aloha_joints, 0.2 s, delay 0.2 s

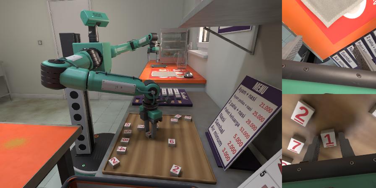R joints 109 94 -121 102 86 -78 -24, 427 -619 27, 0 0 -100, 53 -85 0, 40. L joints 102 51 -84 111 -77 102 -84, 520 240 254, 0 0 -100, 56 -83 0, 110. Torso joints 566. Base. Camera 376 -1247 424, 2 95 -32, 100 -2 -2
[1.786, 0.899, -1.464, 1.941, -1.338, 1.772, -1.473, 1.00, 1.894, 1.640, -2.105, 1.774, 1.503, -1.367, -0.411, 0.36, 0.566, 0.000, 0.000, 0.000]

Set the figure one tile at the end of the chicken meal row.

[1.786, 0.899, -1.464, 1.941, -1.338, 1.772, -1.473, 1.00, 1.896, 1.642, -2.100, 1.775, 1.504, -1.375, -0.412, 0.00, 0.566, 0.000, 0.000, 0.000]
